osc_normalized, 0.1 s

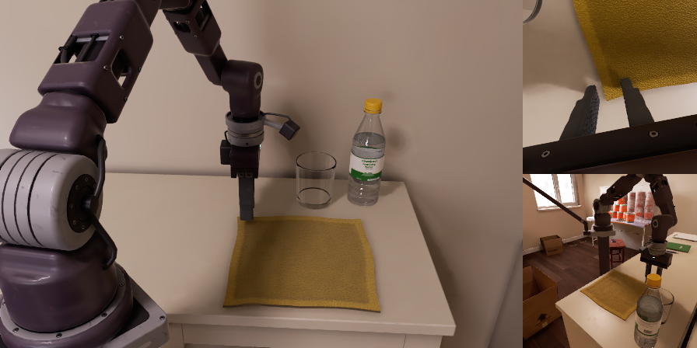R 514 202 832, 0 0 -100, -69 -73 0, 30. Camera 9 -411 1359, 57 65 -50, 75 -66 0

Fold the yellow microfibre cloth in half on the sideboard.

[-0.010, -0.005, -0.007, 0.000, 0.000, 0.000, 0.45]
